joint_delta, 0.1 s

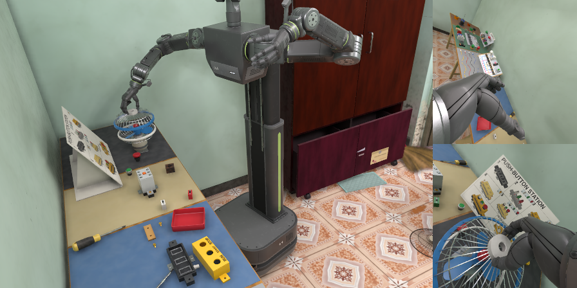R joints 15 80 -32 120 46 -52 48, 457 -354 221, 0 0 -100, 100 -1 0, 45, tips 12 11 105, 20 68 105, 4 69 105, -9 35 47, -18 35 43. L joints 93 124 -56 125 -72 52 -78, 356 436 615, 73 -65 -22, -57 -75 34, 81, tips 13 10 103, 18 -89 104, 3 -89 105, -11 -90 102, -24 -88 86. Torso joints 853. Base. Camera 1068 1196 891, -51 -71 -49, -78 62 -9

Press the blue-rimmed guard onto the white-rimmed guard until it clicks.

R502499500499503499494485t504537488i498479496m500480494r500500500l500500501 B500500500
